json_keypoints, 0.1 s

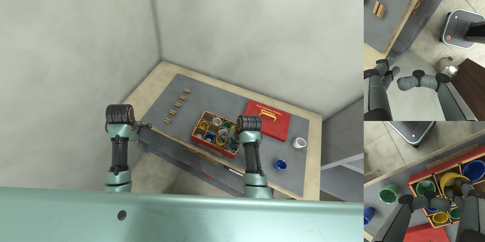R 412 -236 958, -1 1 -100, 71 71 0, 17, tips 0 25 98, 12 69 147, -12 50 146. L 403 215 1038, 7 0 -100, -98 -18 -7, 20, tips 0 -26 98, 12 -66 146, -12 -59 147. Base. Camera 121 3 1677, 52 2 -85, 4 -100 0
{"right": {"points": [413.2, -236.5, 1077.9, 399.5, -248.8, 957.9, 425.5, -222.9, 957.9], "thumb": [0.0, 25.5, 98.2], "index": [11.5, 68.9, 146.8], "middle": [-11.5, 49.5, 146.3]}, "left": {"points": [394.0, 215.3, 1157.4, 383.0, 211.5, 1036.3, 422.0, 218.6, 1039.1], "thumb": [0.0, -25.6, 98.4], "index": [11.5, -65.7, 146.1], "middle": [-11.5, -59.2, 146.6]}, "base": [0.0, 0.0, 0.000]}

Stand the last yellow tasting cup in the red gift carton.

{"right": {"points": [413.0, -236.1, 1055.9, 399.5, -248.1, 935.9, 425.4, -222.3, 936.0], "thumb": [0.0, 25.4, 98.2], "index": [11.5, 73.9, 145.0], "middle": [-11.5, 44.3, 146.5]}, "left": {"points": [394.0, 215.1, 1157.4, 383.2, 211.3, 1036.3, 422.0, 218.4, 1039.1], "thumb": [0.0, -25.4, 98.2], "index": [11.5, -65.3, 146.1], "middle": [-11.5, -59.0, 146.7]}, "base": [-0.1, 0.0, 0.000]}
